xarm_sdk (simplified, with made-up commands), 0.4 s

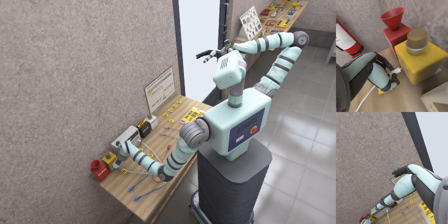R 307 -53 591, 23 95 -23, 95 -27 -16, 81, tips 13 -10 103, 18 89 104, 3 90 105. L 381 592 36, 41 2 -91, 38 -91 16, 2, tips 15 -28 90, 16 -47 92, 5 -38 54. Base. Camera -518 622 1186, 66 -33 -67, -54 -83 -11
right.set_servo_cartesian([307.2, -52.7, 591.4, -144.6, -73.8, 39.9])
right.set_gripper_position(850)
right.move_thumb(12.6, -10.3, 103.3)
right.move_index(17.8, 89.0, 104.3)
right.move_middle(3.4, 89.6, 105.3)
left.set_servo_cartesian([381.4, 592.2, 36.2, 170.2, -22.3, 26.6])
left.set_gripper_position(20)
left.move_thumb(14.8, -27.6, 90.3)
left.move_index(15.8, -46.8, 91.8)
left.move_middle(5.4, -37.5, 53.6)
base.move(0.0, 0.0, 0.0)

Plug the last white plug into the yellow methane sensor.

right.set_servo_cartesian([307.6, -52.5, 591.3, -144.6, -73.8, 39.9])
left.set_servo_cartesian([387.4, 592.5, 36.7, 170.1, -24.0, 26.7])
left.set_gripper_position(1)
left.move_thumb(18.7, -50.8, 75.3)
left.move_index(20.4, -25.7, 74.7)
left.move_middle(5.4, -37.5, 54.0)
base.move(0.2, 0.0, 0.0)
